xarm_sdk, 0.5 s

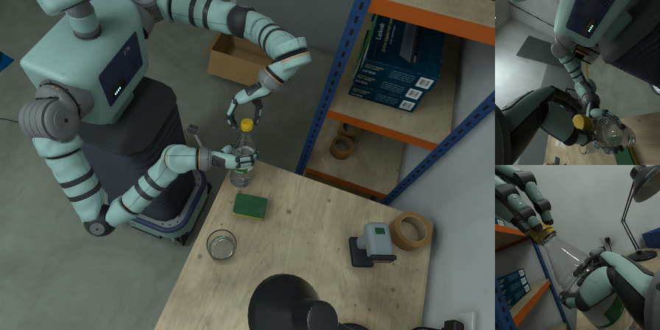R 516 -65 161, 53 82 -24, 84 -46 29, 31, tips 18 14 103, 16 62 104, 1 53 107. L 489 -49 259, 11 -34 -93, 83 55 -11, 41, tips 13 -12 105, 18 -65 105, 3 -66 105. Camera 656 -521 954, -15 45 -88, 93 36 3
right.set_servo_cartesian([515.7, -64.7, 161.4, 130.3, -67.9, 109.0])
right.set_gripper_position(322)
right.move_thumb(18.2, 14.5, 102.9)
right.move_index(16.4, 61.9, 103.9)
right.move_middle(0.5, 53.4, 106.9)
left.set_servo_cartesian([489.0, -49.2, 258.9, -173.6, 20.1, 125.6])
left.set_gripper_position(433)
left.move_thumb(12.8, -11.6, 104.7)
left.move_index(17.7, -64.8, 105.2)
left.move_middle(2.8, -65.8, 105.3)

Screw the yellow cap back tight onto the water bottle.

right.set_servo_cartesian([515.2, -64.8, 161.8, 130.7, -67.7, 108.7])
right.set_gripper_position(167)
right.move_thumb(20.2, 53.2, 89.1)
right.move_index(17.1, 43.9, 100.2)
right.move_middle(4.0, 34.2, 98.8)
left.set_servo_cartesian([489.0, -49.0, 258.6, -168.5, 17.4, 142.6])
left.set_gripper_position(424)
left.move_thumb(12.4, -13.2, 104.7)
left.move_index(17.7, -64.9, 105.8)
left.move_middle(2.9, -66.0, 105.2)
